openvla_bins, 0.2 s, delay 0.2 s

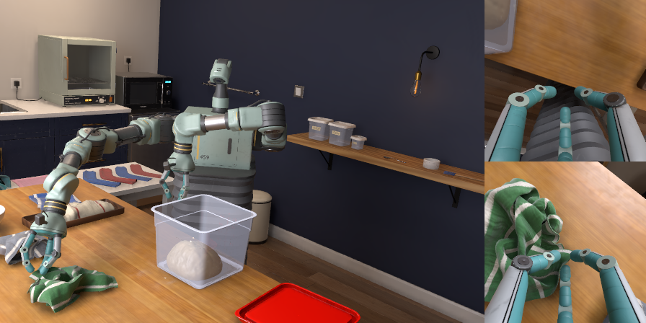R -537 283 1296, -13 93 -33, -89 3 45, 19, tips 0 -17 146, 15 9 146, -15 9 146. L -220 114 1654, -15 97 20, -98 -12 -14, 34, tips 0 25 147, 22 -12 147, -22 -13 146. Base. Camera 1579, 9 -96 -25

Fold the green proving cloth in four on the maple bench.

128 128 129 131 128 128 17 128 129 128 126 127 128 128 128 128 128 128 128 128 128 128 61 128 128 128 128 128 128 128 128 128 128 128 128
